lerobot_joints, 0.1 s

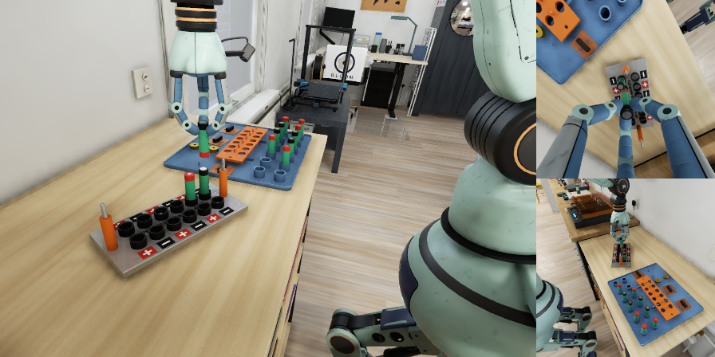R joints -10 10 100 -3 60 -105, 439 75 170, -1 -1 -100, -44 90 -1, 12, tips 0 -13 146, 13 7 146, -13 7 147. Torso joints 201. Base. Camera 168 508 353, 28 -83 -49, -93 -35 6
{"j1.pos": -10.1, "j2.pos": 10.4, "j3.pos": 99.6, "j4.pos": -2.7, "j5.pos": 60.4, "j6.pos": -104.7, "grip.pos": 9, "thumb_x.pos": 0.0, "thumb_y.pos": -13.0, "thumb_z.pos": 146.1, "index_x.pos": 13.4, "index_y.pos": 7.2, "index_z.pos": 146.4, "middle_x.pos": -12.6, "middle_y.pos": 7.1, "middle_z.pos": 146.5, "t1.pos": 201.4, "forward.pos": 0.0, "left.pos": 0.0, "turn_left.pos": 0.0}

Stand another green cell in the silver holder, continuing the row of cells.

{"j1.pos": -13.6, "j2.pos": 15.5, "j3.pos": 95.5, "j4.pos": -3.0, "j5.pos": 59.1, "j6.pos": -101.6, "grip.pos": 0, "thumb_x.pos": 0.0, "thumb_y.pos": -0.6, "thumb_z.pos": 139.8, "index_x.pos": -3.1, "index_y.pos": -2.0, "index_z.pos": 136.8, "middle_x.pos": 4.0, "middle_y.pos": -2.3, "middle_z.pos": 136.5, "t1.pos": 201.4, "forward.pos": 0.0, "left.pos": 0.0, "turn_left.pos": 0.0}
